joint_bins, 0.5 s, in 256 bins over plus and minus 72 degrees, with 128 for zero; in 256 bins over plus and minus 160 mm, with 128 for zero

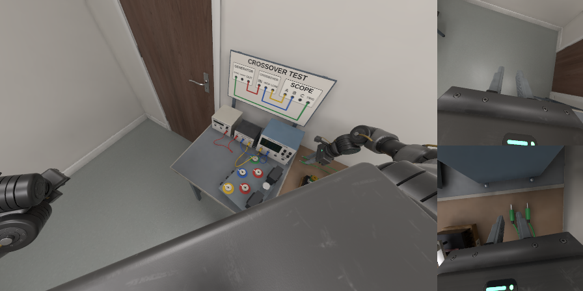R joints -15 69 -6 73 -55 5 25, 322 -637 900, 25 23 -94, 68 -73 0, 26. L joints 38 62 -66 138 60 -115 42, 452 427 1148, 47 38 -79, 62 -79 -1, 26. Torso joints 935. Base. Camera 118 -25 1620, 54 -20 -82, -34 -94 0

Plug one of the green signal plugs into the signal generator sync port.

140 122 117 114 128 129 116 61 128 128 128 128 128 128 128 61 128 128 128 128
